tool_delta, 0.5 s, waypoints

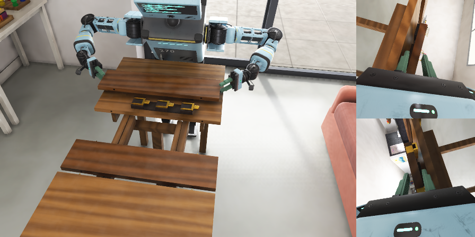R -419 914 1317, 66 13 -74, -8 99 10, 33. L 230 914 1217, -84 12 -52, -10 -99 -7, 33. Base. Camera 1691, 0 68 73, 100 0 0

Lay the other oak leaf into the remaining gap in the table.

R500497538514500500500 L499501538486499500500 B499500500
